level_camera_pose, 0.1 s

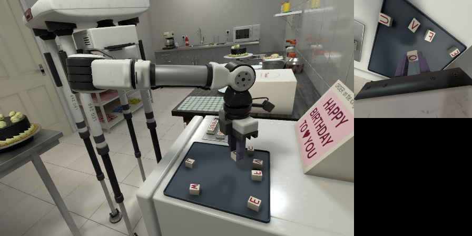R 132 339 449, 0 100 0, 34 0 -94, 25. Base. Camera 409, -5 42 91, 99 12 0
R533585362500600500534500406025 B500500500

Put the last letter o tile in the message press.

R533584378499600500548501413019
